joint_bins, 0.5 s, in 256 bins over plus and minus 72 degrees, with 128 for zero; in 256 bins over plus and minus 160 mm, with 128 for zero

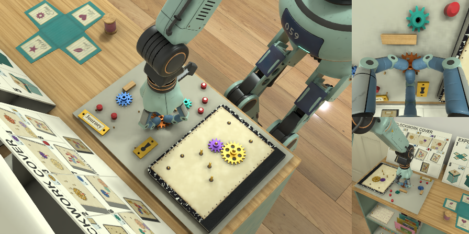R joints -2 39 92 -1 40 -65, 524 13 812, 0 -1 -100, 38 93 -1, 9, tips 0 -13 132, 11 6 132, -10 6 132. Torso joints 240. Camera 839 442 1713, -33 -39 -86, -80 60 3

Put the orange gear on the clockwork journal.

128 124 128 128 132 128 0 128 129 127 126 127 127 130 127 127 128
